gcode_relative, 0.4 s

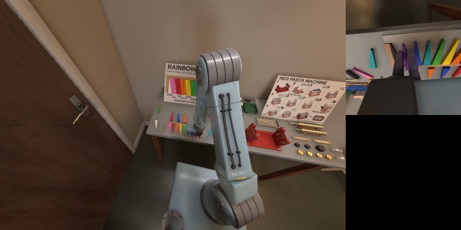R 393 123 37, 0 0 -100, -16 99 0, 9. Camera 12 201 724, 58 13 -80, 22 -98 0

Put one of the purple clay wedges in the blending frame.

G91 G1 X4.4 Y-0.4 Z-13.0 A0.0 B0.0 C0.0 S0.0
